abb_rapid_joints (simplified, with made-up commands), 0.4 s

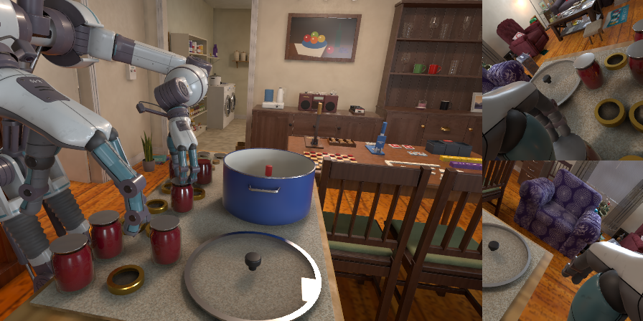R joints 16 68 13 110 63 -74 15, 601 -562 264, 0 0 -100, 100 0 0, 119, tips 21 -14 152, 34 130 154, 9 130 155. L joints 89 33 -96 119 44 -57 49, 556 -90 126, -1 0 -100, -68 73 1, 39, tips 22 -29 153, 33 -86 154, 9 -90 155. Torso joints 531. Base. Camera 838 -847 442, -13 94 -32, 99 15 4
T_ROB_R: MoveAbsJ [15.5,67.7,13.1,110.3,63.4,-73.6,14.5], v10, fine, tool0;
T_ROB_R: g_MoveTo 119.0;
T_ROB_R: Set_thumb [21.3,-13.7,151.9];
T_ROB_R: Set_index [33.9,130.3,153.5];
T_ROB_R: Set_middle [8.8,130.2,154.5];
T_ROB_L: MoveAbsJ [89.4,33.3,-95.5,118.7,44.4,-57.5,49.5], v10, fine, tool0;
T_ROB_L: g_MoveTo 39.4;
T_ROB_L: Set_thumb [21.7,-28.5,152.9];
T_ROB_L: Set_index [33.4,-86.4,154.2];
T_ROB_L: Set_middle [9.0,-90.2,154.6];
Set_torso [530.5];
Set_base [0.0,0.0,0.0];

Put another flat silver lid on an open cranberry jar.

T_ROB_R: Set_thumb [21.2,-13.5,151.9];
T_ROB_R: Set_index [34.0,130.3,153.7];
T_ROB_R: Set_middle [8.3,130.3,154.5];
T_ROB_L: MoveAbsJ [89.6,33.3,-95.4,118.8,44.7,-57.7,49.4], v10, fine, tool0;
T_ROB_L: g_MoveTo 47.4;
T_ROB_L: Set_thumb [21.7,-22.0,153.4];
T_ROB_L: Set_index [33.4,-95.4,154.6];
T_ROB_L: Set_middle [9.1,-95.7,154.1];
Set_base [-0.1,-0.1,0.0];
